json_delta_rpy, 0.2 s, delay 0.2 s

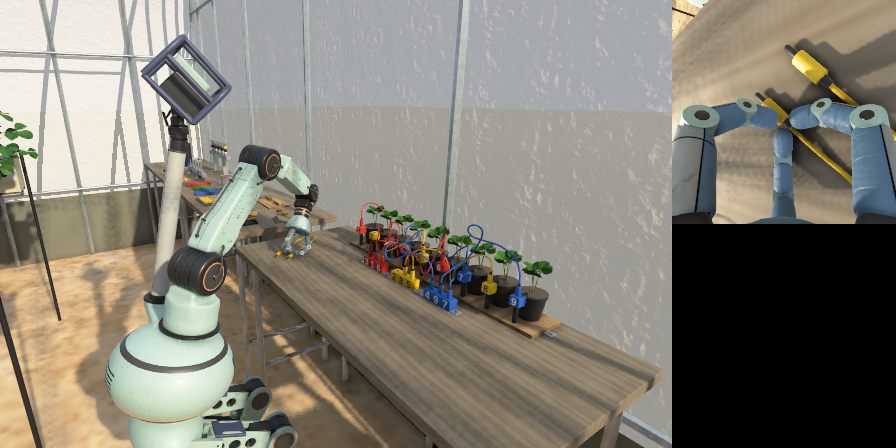R 355 202 7, -46 -35 -82, 65 50 -58, 13, tips 0 -15 133, 13 7 132, -13 6 133. Base. Camera -234 -1079 561, 50 81 -30, 85 -52 -1

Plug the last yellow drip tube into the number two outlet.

{"arm": {"position": {"x": 0.0, "y": 0.2, "z": 1.2}, "grip": 0.04, "thumb": {"thumb_x": 0.0, "thumb_y": -2.4, "thumb_z": 0.0}, "index": {"index_x": -3.1, "index_y": -1.6, "index_z": 0.1}, "middle": {"middle_x": -0.1, "middle_y": 0.2, "middle_z": 0.2}}}
